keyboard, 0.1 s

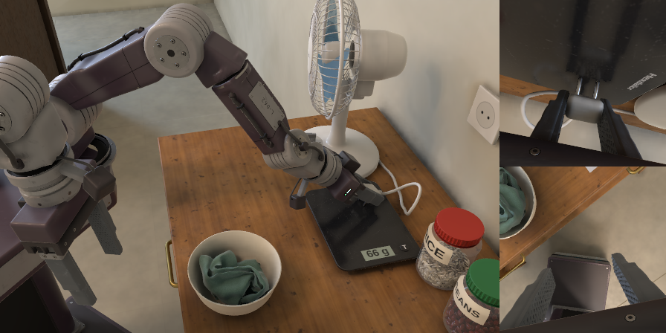R -200 498 378, 14 99 -3, -20 0 -98, 71. L 250 665 702, 71 64 27, -36 1 93, 35. Camera 711, 0 65 76, 100 0 0

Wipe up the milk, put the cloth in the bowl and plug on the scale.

L> z15
